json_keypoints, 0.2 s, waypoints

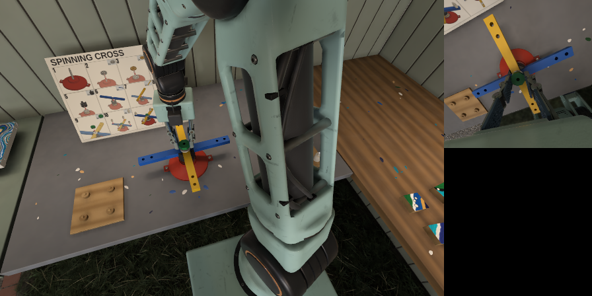R 414 118 128, 0 0 -100, -15 -99 0, 32. Base. Camera -10 115 647, 57 -16 -81, -28 -96 0
{"arm": {"points": [413.7, 117.4, 247.5, 418.0, 143.4, 127.6, 410.0, 91.7, 127.5]}, "base": [0.0, 0.0, 0.000]}

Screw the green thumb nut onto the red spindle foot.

{"arm": {"points": [413.5, 116.5, 245.7, 431.8, 128.0, 125.8, 395.7, 105.0, 125.7]}, "base": [0.0, 0.3, 0.000]}
